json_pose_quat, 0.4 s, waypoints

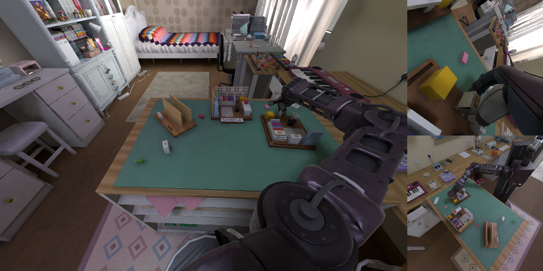R 298 -708 60, -24 -24 -94, 68 -73 1, 25, tips 13 19 104, 20 57 105, 6 58 105, -9 36 47, -18 35 43. Base. Head -38 46. Camera 102 -64 470, 55 -42 -72, -62 -79 -1
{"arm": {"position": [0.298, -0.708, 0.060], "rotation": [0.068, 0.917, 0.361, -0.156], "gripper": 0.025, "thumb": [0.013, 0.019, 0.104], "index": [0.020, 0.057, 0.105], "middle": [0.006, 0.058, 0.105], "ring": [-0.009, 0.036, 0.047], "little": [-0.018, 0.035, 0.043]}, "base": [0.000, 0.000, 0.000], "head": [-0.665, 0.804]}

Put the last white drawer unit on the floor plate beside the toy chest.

{"arm": {"position": [0.299, -0.708, 0.055], "rotation": [0.069, 0.916, 0.363, -0.156], "gripper": 0.010, "thumb": [0.014, 0.032, 0.101], "index": [0.019, 0.048, 0.103], "middle": [0.005, 0.053, 0.103], "little": [-0.018, 0.034, 0.043]}}
